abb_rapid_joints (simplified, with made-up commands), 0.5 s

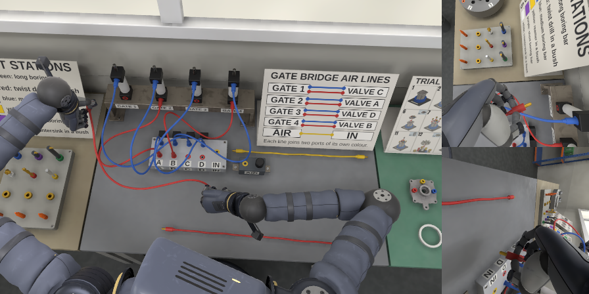R joints 69 41 -100 133 30 -49 -21, 395 -12 113, 69 9 -72, -34 92 -22, 1, tips 17 35 106, 20 57 107, 6 45 63, -10 43 56, -22 42 51. L joints 112 62 -108 96 -90 84 -25, 577 357 280, 48 -45 -76, 31 -72 62, 1, tips 19 -36 105, 19 -58 107, 6 -45 63, -10 -43 56, -22 -42 51. Torso joints 742. Base. Camera 82 -48 1191, 40 2 -92, 5 -100 0
T_ROB_R: MoveAbsJ [69.3,41.1,-99.9,133.2,30.2,-48.8,-20.8], v10, fine, tool0;
T_ROB_R: g_MoveTo 0.9;
T_ROB_R: Set_thumb [17.3,35.2,105.8];
T_ROB_R: Set_index [19.7,57.2,107.1];
T_ROB_R: Set_middle [6.4,45.0,63.1];
T_ROB_R: Set_ring [-10.4,43.0,55.6];
T_ROB_R: Set_little [-22.1,42.2,50.7];
T_ROB_L: MoveAbsJ [112.0,62.3,-107.6,95.7,-89.6,83.8,-25.1], v10, fine, tool0;
T_ROB_L: g_MoveTo 0.7;
T_ROB_L: Set_thumb [18.5,-35.6,105.4];
T_ROB_L: Set_index [18.8,-57.5,106.9];
T_ROB_L: Set_middle [6.5,-45.1,62.5];
T_ROB_L: Set_ring [-10.0,-43.1,55.9];
T_ROB_L: Set_little [-21.7,-41.6,51.1];
Set_torso [741.9];
Set_base [0.0,0.0,0.0];

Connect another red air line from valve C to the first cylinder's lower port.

T_ROB_R: MoveAbsJ [49.0,24.9,-93.6,121.2,-7.3,-56.8,-5.0], v200, fine, tool0;
T_ROB_R: g_MoveTo 0.0;
T_ROB_R: Set_thumb [22.3,54.2,94.8];
T_ROB_R: Set_index [22.7,40.2,96.2];
T_ROB_R: Set_middle [6.4,44.5,63.5];
T_ROB_R: Set_ring [-10.2,42.4,55.7];
T_ROB_R: Set_little [-21.6,42.2,50.6];
T_ROB_L: MoveAbsJ [100.9,59.1,-107.3,79.7,-85.4,66.3,-48.9], v200, fine, tool0;
T_ROB_L: g_MoveTo 0.0;
T_ROB_L: Set_thumb [21.5,-54.4,93.7];
T_ROB_L: Set_index [22.0,-41.0,96.1];
T_ROB_L: Set_middle [6.5,-44.3,63.3];
T_ROB_L: Set_ring [-10.1,-43.4,55.7];
T_ROB_L: Set_little [-21.2,-41.1,51.4];
Set_torso [742.9];
